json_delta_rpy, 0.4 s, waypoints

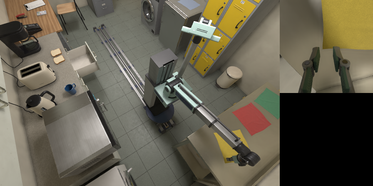R 816 12 940, 0 0 -100, 40 92 0, 27. Base. Camera 441 -641 2154, -38 24 -89, 51 86 1

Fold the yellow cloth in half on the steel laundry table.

{"arm": {"position": {"x": 5.4, "y": -3.8, "z": -2.6}, "rotation": {"roll": -0.1, "pitch": -0.1, "yaw": -0.8}}, "base": {"forward": -0.1, "left": 0.0, "turn_left": 0.0}}
